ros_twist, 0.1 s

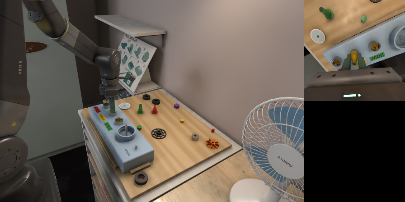R 448 188 990, 0 0 -100, -34 -94 0, 20. Base. Camera 200 -486 1464, 48 71 -52, 85 -53 5

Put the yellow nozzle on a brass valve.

twist: {linear: {x: 0.000, y: 0.000, z: 0.000}, angular: {x: 0.00, y: 0.00, z: 0.00}}
gripper: {position: 0.033}
cmd_vel: {linear: {x: 0.000, y: 0.000}, angular: {z: 0.00}}
